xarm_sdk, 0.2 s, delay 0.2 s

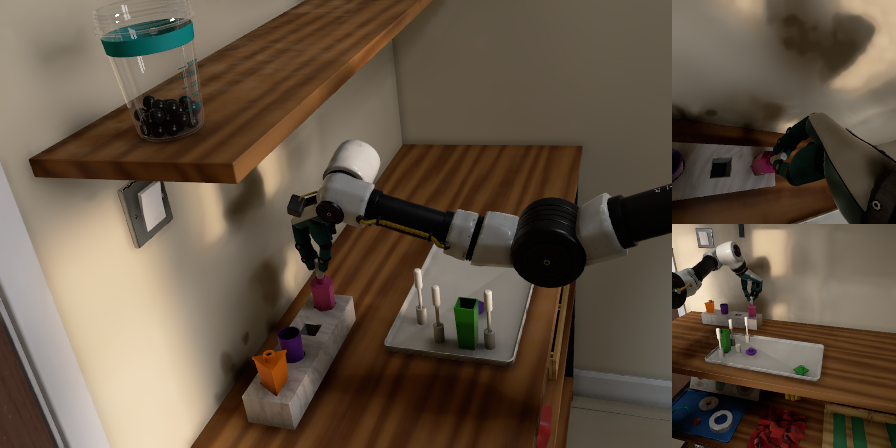R 703 -354 143, 1 1 -100, 83 -56 1, 6, tips 15 35 124, 24 54 126, 7 57 125, -10 40 64, -22 39 58. Base. Camera 330 637 758, 28 -84 -46, -96 -25 -14
arm.set_servo_cartesian([702.9, -353.6, 143.0, 179.6, -1.0, 56.1])
arm.set_gripper_position(53)
arm.move_thumb(14.8, 34.5, 124.3)
arm.move_index(24.4, 54.4, 125.5)
arm.move_middle(6.6, 56.6, 125.1)
arm.move_ring(-9.7, 40.1, 63.8)
arm.move_little(-21.6, 39.2, 57.8)
base.move(0.0, 0.0, 0.0)

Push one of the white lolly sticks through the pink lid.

arm.set_servo_cartesian([702.5, -353.2, 141.5, 179.7, -0.9, 56.1])
arm.set_gripper_position(118)
arm.move_thumb(14.9, 29.9, 124.7)
arm.move_index(24.5, 59.3, 125.6)
arm.move_middle(6.6, 61.6, 125.1)
arm.move_ring(-9.8, 40.2, 64.5)
arm.move_little(-21.4, 39.2, 57.7)
base.move(0.0, 0.1, 0.0)
